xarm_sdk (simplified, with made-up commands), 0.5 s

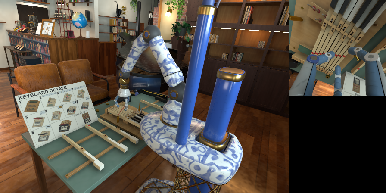R 473 -15 115, 4 -5 -100, -3 100 -5, 48, tips 0 -17 147, 34 20 147, -34 20 146. Base. Camera -282 758 650, 55 -74 -38, -78 -62 8
arm.set_servo_cartesian([472.9, -15.4, 114.9, -177.1, 2.1, -178.1])
arm.set_gripper_position(286)
arm.move_thumb(0.0, -17.2, 147.0)
arm.move_index(34.0, 19.6, 146.8)
arm.move_middle(-34.0, 19.8, 146.5)
base.move(0.0, 0.0, 0.0)

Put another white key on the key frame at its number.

arm.set_servo_cartesian([458.2, 99.8, 104.5, -179.5, 0.3, -178.6])
arm.set_gripper_position(289)
arm.move_index(34.3, 19.7, 146.5)
arm.move_middle(-34.6, 19.9, 146.1)
